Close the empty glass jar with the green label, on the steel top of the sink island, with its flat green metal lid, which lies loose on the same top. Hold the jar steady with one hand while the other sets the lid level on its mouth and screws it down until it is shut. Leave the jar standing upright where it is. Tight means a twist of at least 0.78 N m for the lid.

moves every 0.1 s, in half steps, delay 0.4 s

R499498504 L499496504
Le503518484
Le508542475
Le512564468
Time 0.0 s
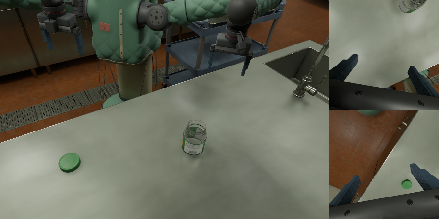C544 R418608432500600500597500476110e305572487 L562619426500600500403500524110e624581535

Le511568466
R497496501 Le507560466
Le505562466
Le504562468
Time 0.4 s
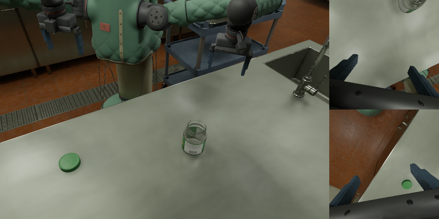C544 R418608432500600500597500476110e305572487 L562618426500600500403500524110e625585533

Le502556469
L499508508e502530488
L499524515500498500500e503504509
L496544526501494498500e505462542
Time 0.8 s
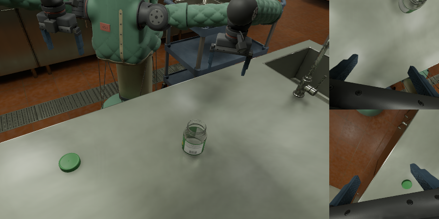C544 R418608432500600500597500476110e305572487 L562618426500600500403500524110e627598528

L490570537498492499500e503448556
R499498504 L478592543500486500500e501456549
L463604543500482500500
L441606538500476500500
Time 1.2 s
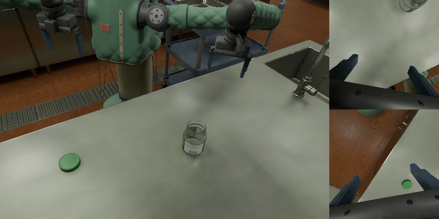C544 R418608432500600500597500476110e305572487 L562622427500600500403500523110e627604527

L423596530499472502500
R497498503 L412576520499472502500
L409552508500474500500
R497496503 L410538500500474500500
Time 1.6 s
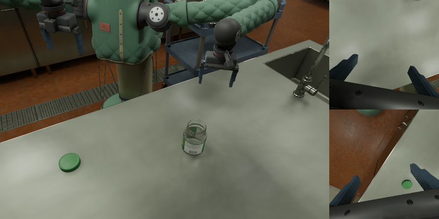C544 R418608432500600500597500476110e305572487 L556642435501600500401501513110e628593538

L420526495500478500500
L427518491500482500500e472662398
L428512489500482500500
R499496504 L421508483500482500500
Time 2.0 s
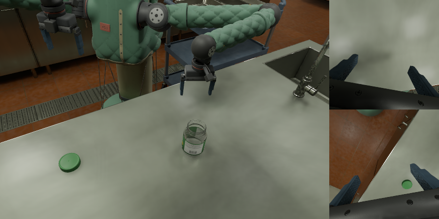C544 R417608432500600500597500476110e305572487 L538657438500600500400500492110e628603529

L413508478500480500500
L410506473500480500500
L402502464500478500500
L392500457500478500500e402568382
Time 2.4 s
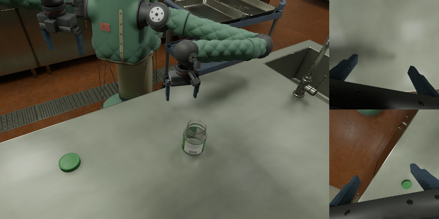C544 R418608432500600500597500476110e306572487 L523661436500600500402500478110e623633510

L386498448498478499500e403528384
L506500502500498500500
R499496504 L499498497
R497498501 L497496501
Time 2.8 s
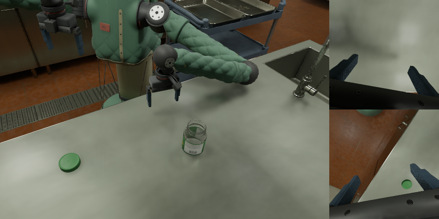C544 R418608432500600500597500476110e306572487 L504663429500600501407501463110e606657486

L497498501500502500500
hold
hold
Le504482499
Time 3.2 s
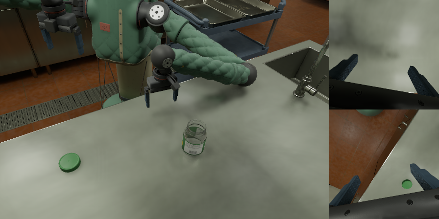C544 R418608432500600500597500476110e306571487 L504663429500600501407501463110e605658484

Le512464502
Le512456502
Le513460504
Le511464504
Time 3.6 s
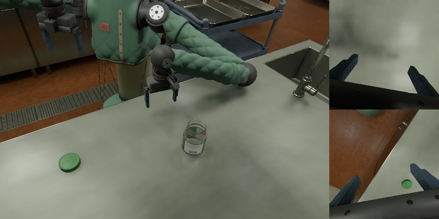C544 R418608432500600500597500476110e306572487 L504663429500600501407501463110e604658484

Le511462504
Le506466500
Le508472502
Le503474499
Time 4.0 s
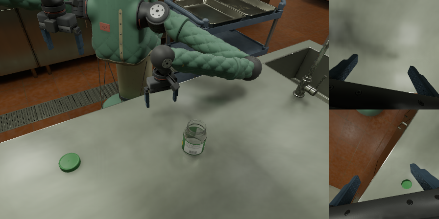C544 R418608432500600500597500476110e306571487 L504663429501600501407501463110e608649485

Le503472499
R499498504 Le503474499
Le501474498
Le501476498
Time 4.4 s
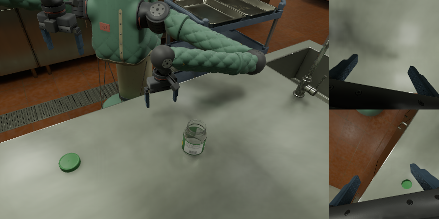C544 R418608432500600500597500476110e306571487 L504663429500600501407501463110e610641486

Le501476498
Le504478501
Le499480497
L499496504e499478497
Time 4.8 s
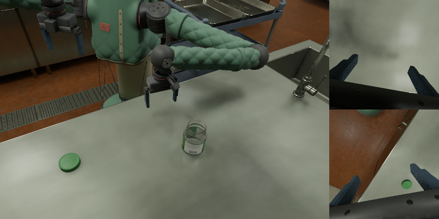C544 R418608432500600500597500476110e306571487 L504663429501600501407501463110e612635487

Le501480498
Le501480498
Le497480495
Le499480496
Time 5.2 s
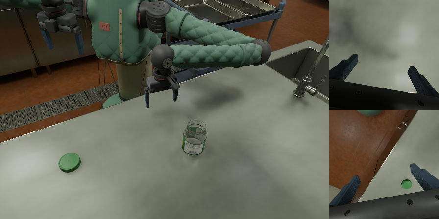C544 R418608432500600500597500476110e306571487 L504663429500600501407501463110e612629488

Re507506492 Le499482497
Re507506492 Le499480497
Le497482497
Le497480497
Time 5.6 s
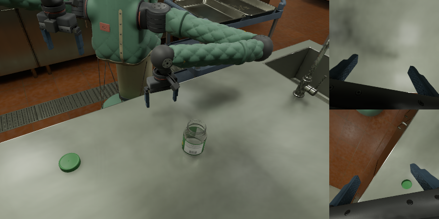C544 R418608432500600500597500476110e306572487 L504663429500600501407501463110e613624489

Le499480497
Le497478497
hold
Le494482494
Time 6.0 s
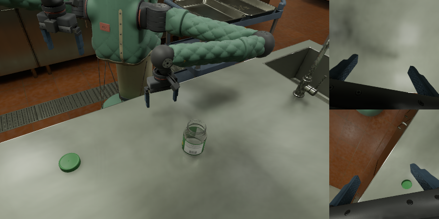C544 R418608432500600500597500476110e306572487 L504663429500600501407501463110e613620489

Le494478494
Le495472496
hold
Le495476496
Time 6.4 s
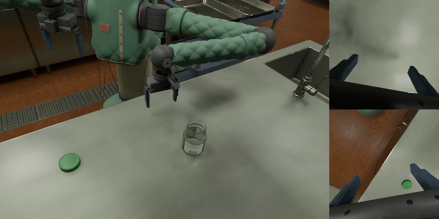C544 R418608432500600500597500476110e306572487 L504663429500600501407501463110e614616490

hold
Le495474496
Le495476496
hold
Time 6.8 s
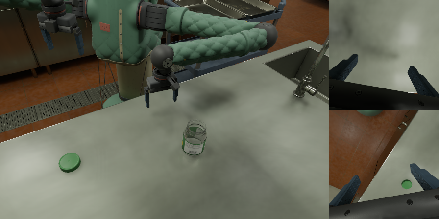C544 R418608432500600500597500476110e306572487 L504663429500600501407501463110e614611491

hold
hold
hold
L489496496
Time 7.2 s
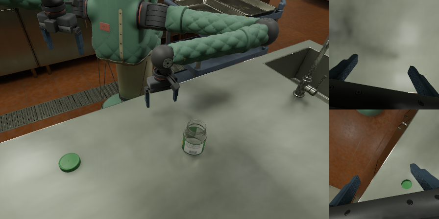C544 R418608432500600500597500476110e306571487 L504663429500600501407500463110e613606491

L472492489500498500500
L447488476500496500500e460466443
L425486465500494500500e437454421
L407482451500490500500
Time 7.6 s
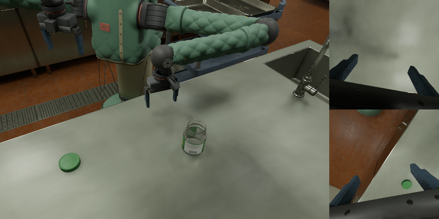C544 R418608432500600500597500476110e306572487 L504663429500600501407500463110e613606491

L398480439498488499500
L396480433498488499500
L397482429500486500500e397460408
L402484426499484502500e397466416
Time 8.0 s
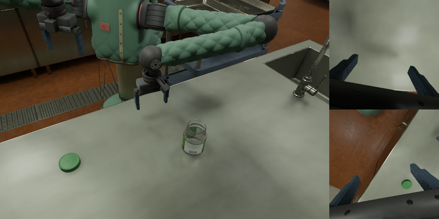C544 R418608432500600500597500476110e306571487 L492661423500600501408501460110e606600481

L402484420497484501500e397472422
L405488417497486501500e391486422
L410492416498486499500e393492429
L411496412497486501500e388498432
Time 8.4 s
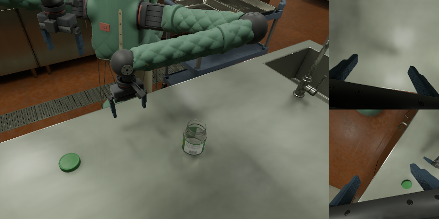C544 R418608432500600500597500476110e306571487 L471658408501600501413501451110e587590463

L412500408497486501500e388500438
L415506405497486501500e383512439
L422508410498488499500e389518447
L432514417e395524453
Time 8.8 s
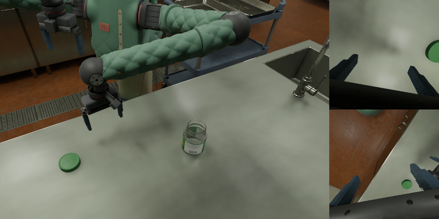C544 R418608432500600500597500476110e306571487 L453657393501600501418501443110e566585448

L442516426497496501500e406530459
L462514448e431524471
L479508468e452520480
L492502487e471518486
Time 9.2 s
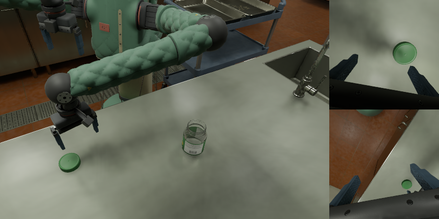C544 R418608432500600500597500476110e306571487 L433659372501600501424501435110e543585437

hold
hold
hold
hold
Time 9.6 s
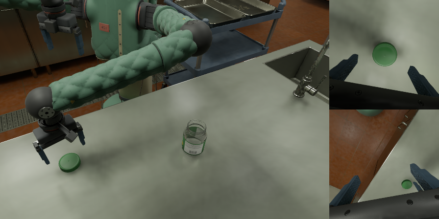C544 R418608432500600500597500476110e306571487 L426662362500600500425500434110e531588433

L499496502
L499494502
L499492504
hold
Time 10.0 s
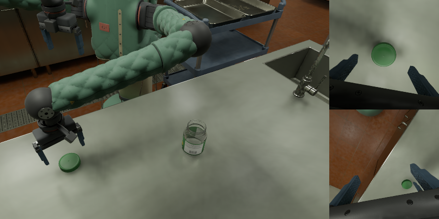C544 R418608432500600500597500476110e306571487 L426662361500600500425500434110e530588432

hold
hold
L499504502501500498481
L499512502
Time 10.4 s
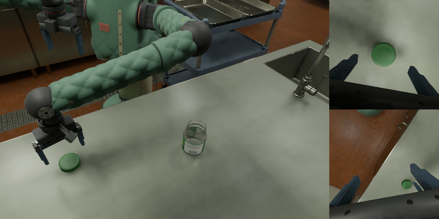C544 R418608432500600500597500476110e306571487 L426662361500600500425500434110e530588432

L499528504
L499540504
L499544504
L499542502
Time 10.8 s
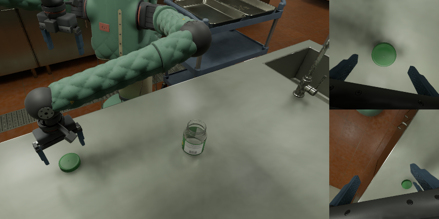C544 R418608432500600500597500476110e306571487 L426662362500600500425501434110e530588432

L499534504e484524491
L499526504e485518493
L499514504
L499508502500500500460
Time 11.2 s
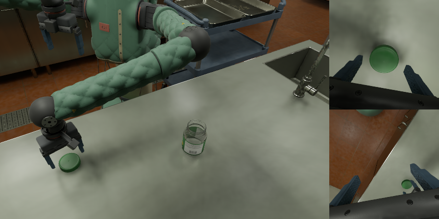C544 R418608432500600500597500476110e306571487 L426671362501600500425501434091e530592431

L497502501500500500460
L497498501500500500460
L499496502500500500460
L499494502500500500490
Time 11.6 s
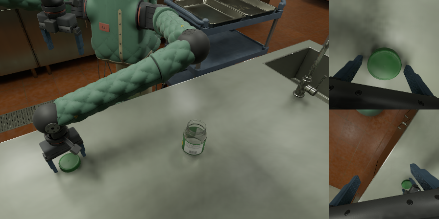C544 R418608432500600500597500476110e306571487 L426676362501600500425501434091e529594431

L499484504500500500490
R501498503 L499468504500500500490
R507504504500502500500 L507438504
R520514504503504499500 L515412505498498499500e502472507
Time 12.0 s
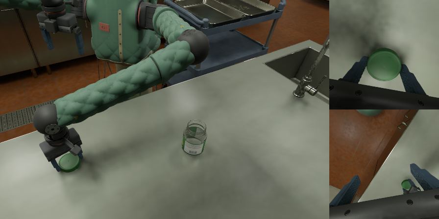C544 R418608432500600500597500476110e306571487 L426677362500600500425501434071e529595430

R541530503507510498500 L535392509498490499500e520458517
R563542501511516497500 L555392513500482500500e535460522
R580554499516522495500 L577402516502476501500e552466527
R592560494522528490500 L595414518500470500500e565472534
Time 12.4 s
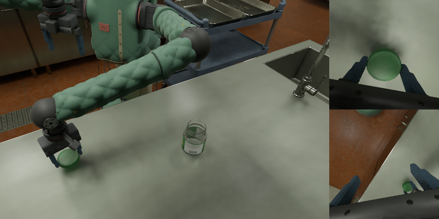C544 R419609432500600501597500475110e307571487 L427668362500600500425501434071e530593431

R596560489525534487500 L604430523500468500500e572482536
R599554486526538485500 L610440525501468498500e577490540
R601548480527542481500 L613452526501470498500e577494542
R604548477528546478500 L620458526501468498500e581500547
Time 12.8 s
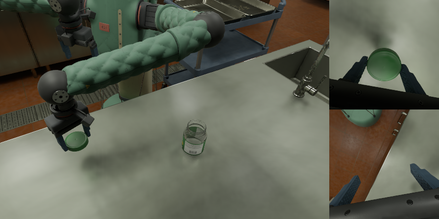C544 R433619432504599510593501463110e315574479 L440648364500600500435500424071e541582437

R600540471528548473500 L620468526500470500500e579508547
R595534468526548471500 L620472526500470500500e577514548
R592530463523550468500 L624478527501470498500e578518553
R588526461519552466500 L625482530501470498500e573520553
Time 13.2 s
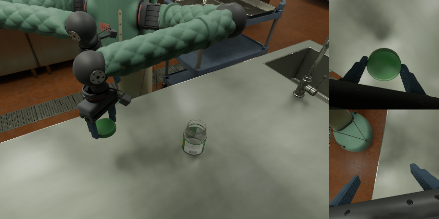C544 R455631427520594526578501438110e329584469 L464637369500600500454500411071e560578448

R584520460516550463500 L624484527500472500500e571528553
R579516456514550463500 L624490527500472500500e569532554
R577514451510550461500 L626496526500472500500e564534555
R573512450507550460500 L624500527501474498500e559536553
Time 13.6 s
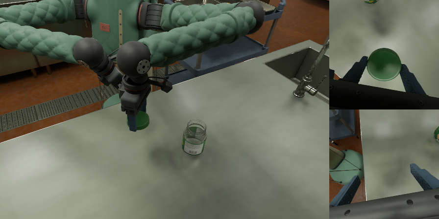C544 R473638421545584531556501417110e336599462 L486632373500600500472500404071e579579460

R569512451503550459500 L610502525501480498500e550536548
R567512448501552458500 L594506522501488498500e538532538
R565512448497552459500 L566508517500494500500
R558512450493548462500 L539508510
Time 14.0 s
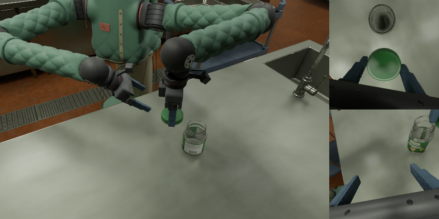C544 R492643410576563515519501402110e338612460 L516631378500600500494500400071e596585474

R546510462491538470500 L515504505
R533506477492528479500 L503498503501500498500
R524504485493520483500
R519506485494518485500e581414503
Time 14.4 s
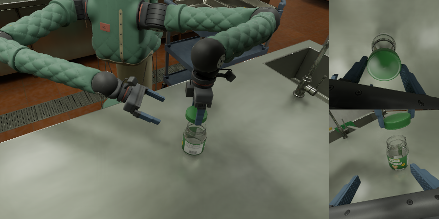C544 R505646400590542489487501401110e340617459 L533633382500600500502500400071e606592484

R517514487496512492500e556482495
R514512490e533520490 L497498501
Re514532490
R499498502498502499500e504526493
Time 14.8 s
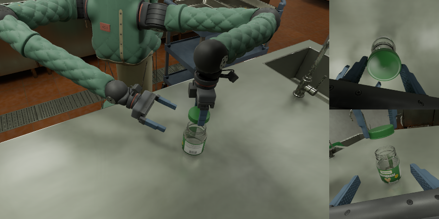C544 R514649393591523466465500406110e353592459 L535634382501600500503500400071e607593485

Re504526493
R500496506500500500500 L499494504
hold
hold
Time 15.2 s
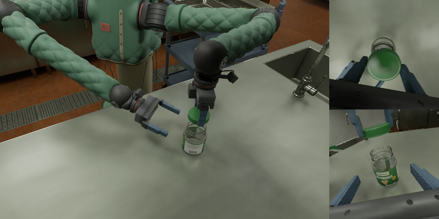C544 R516652390590521462461500408110e360587459 L535634382501600500502500400071e607593485

R499496502
L499496504
R498492506 L497496503
L497496503
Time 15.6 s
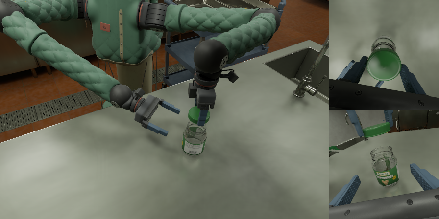C544 R516652390590521462461500408110e360588459 L535634382501600500503500400071e607593485

hold
hold
hold
R506504502 L499498504
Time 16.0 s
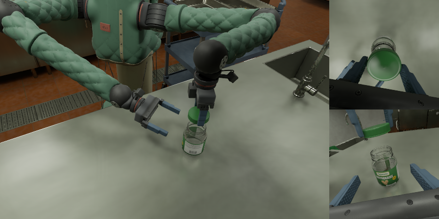C544 R516652390590521462461500408110e360588459 L535634382501600500502500400071e607593485

R515514499 L499502504
R532530492 L499506504
R547540486e551572479 L501510504499500502500
R557542481 L501514504
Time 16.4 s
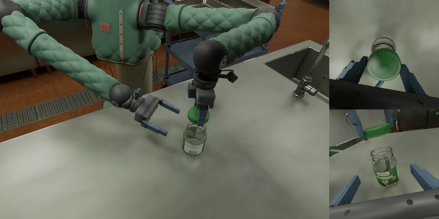C544 R516652390590521462461500408110e360587459 L535634382501600500502500400071e607593485

R561532482 L501516504
R556522482 L497516503
R547510484 L497518503
R538502487 L499516504
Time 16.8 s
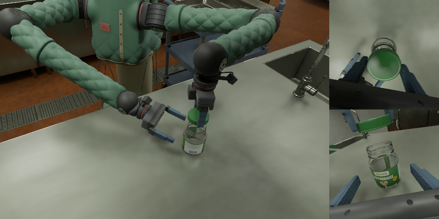C544 R523659388590521462461500408110e366594457 L535636382500600500503500400071e607594486

R532500492500500500491 L499512504
R522498497 L499506504
R513494498498500499460 L499504502
R506494502498500499460
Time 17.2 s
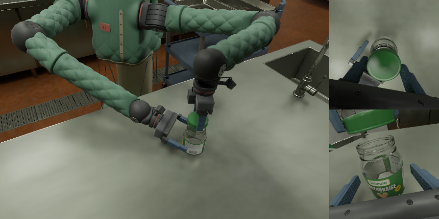C544 R534664383590521462461500408110e377604454 L535641383500600500503500400071e608596486

R501496504500500500460
R500496506500500500490
R500496506500500500490
R500496506500500500490
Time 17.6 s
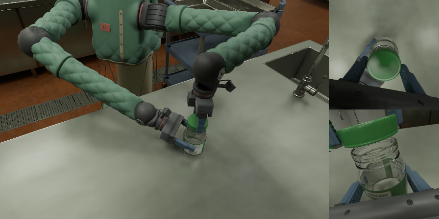C544 R539664381590521462461500408080e381609454 L535643383500600500503500400071e608597486

hold
hold
hold
hold
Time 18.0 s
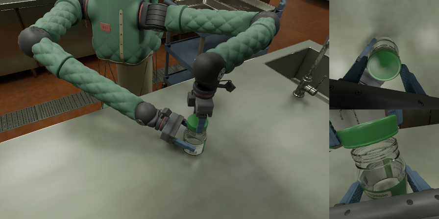C544 R539664381590521462461500408081e381609454 L535643383500600500503500400071e608597486

L499498504
L499500504
L501504503
L499506502e494496492
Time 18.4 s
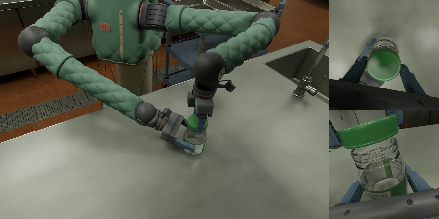C544 R539664381590521462461500408081e381609454 L535643383500600500503500400071e608597486

L499508502
L497508503
L499510504
L499508502
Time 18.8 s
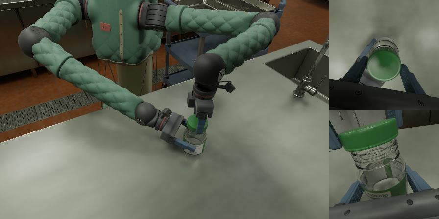C544 R539664381590521462461500408081e381609454 L535644383500600500503500400071e608597486

L499508502
L499508502
L499506504
hold
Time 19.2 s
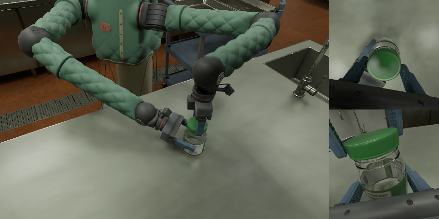C544 R539664381590521462461500408081e381609454 L535647383500600500503500400071e608597486

R499496504 L499496502
L499496502
hold
hold
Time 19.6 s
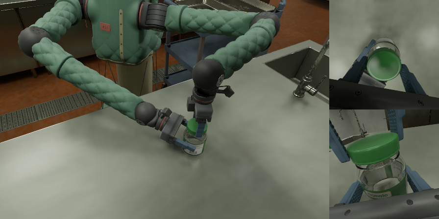C544 R539664381590521462461500408081e381609454 L535648383500600500503500400071e608597486

hold
hold
L499496504500502500500
L497500503498514499500
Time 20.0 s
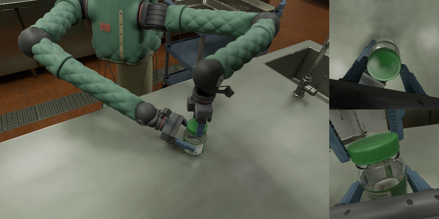C544 R539664381590521462461500408081e381610454 L535648382500600500503500400071e608598486

L497504503498530499500
R498496506 L499508504500552500500
L499508504500568500500
L499508504500578500500
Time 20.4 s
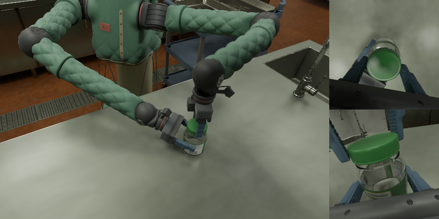C544 R539664381590521462461500408081e381610454 L535648382500600500501500400071e608598486

L499506504500580500500
L499506504500578500500
L499506504500580500500
L499506504499580502500
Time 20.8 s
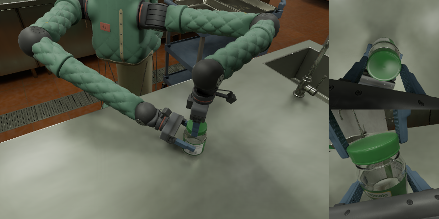C544 R539664381590521462461500408081e381609454 L535648383500600500463500407071e608599485

R499496504 L499506504499582502500
L499504504499580502500
L499506504500580500500
L499506504500580500500
